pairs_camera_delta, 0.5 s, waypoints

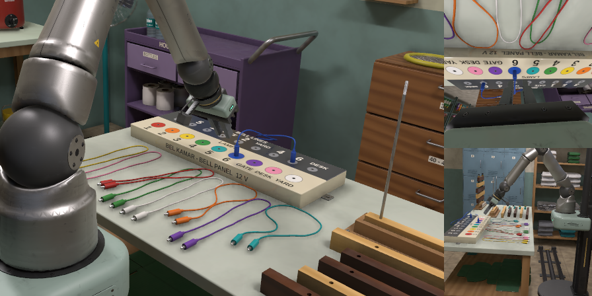R 4 -41 1326, 28 60 75, -83 -25 50, 18. Camera 573, 6 -93 -37

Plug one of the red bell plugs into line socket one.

position x=-61 y=-28 z=-45 rotation rx=-17.5 ry=-0.1 rz=+13.7 grip=-4
